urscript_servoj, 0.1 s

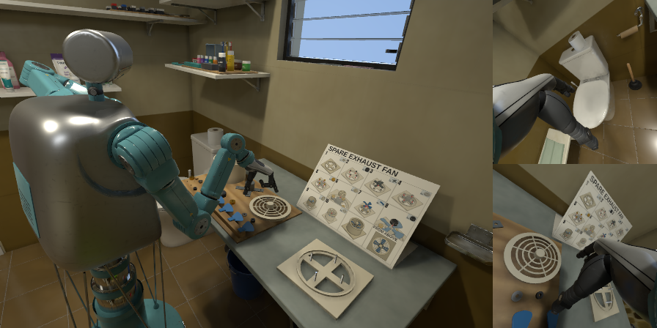R joints 27 -3 -2 126 -31 -113 20, 459 -291 144, -1 -6 -100, 77 -64 3, 72, tips 15 -12 123, 16 105 124, 6 44 74. L joints 28 112 -45 136 46 -48 86, 365 446 157, 0 0 -100, -91 -42 0, 96, tips 15 12 123, 21 -106 124, 4 -106 125. Torso joints 316. Base. Camera -194 -767 627, 69 59 -42, 66 -75 4
servoj([0.4634, -0.0473, -0.0317, 2.2033, -0.5453, -1.9704, 0.3528]) # right
rq_move(64) # right
set_thumb([0.015, -0.012, 0.123]) # right
set_index([0.016, 0.105, 0.124]) # right
set_middle([0.006, 0.044, 0.074]) # right
servoj([0.4944, 1.9514, -0.7835, 2.3763, 0.7956, -0.8455, 1.4924]) # left
rq_move(0) # left
set_thumb([0.015, 0.012, 0.123]) # left
set_index([0.021, -0.106, 0.124]) # left
set_middle([0.004, -0.106, 0.125]) # left
set_torso([0.316])
set_base([0.000, 0.000, 0.0000])

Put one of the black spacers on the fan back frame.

servoj([0.4740, 0.0421, -0.0605, 2.1713, -0.3556, -1.9133, 0.2489]) # right
rq_move(65) # right
set_index([0.016, 0.106, 0.124]) # right
servoj([0.4933, 1.9489, -0.7839, 2.3753, 0.7934, -0.8469, 1.4928]) # left
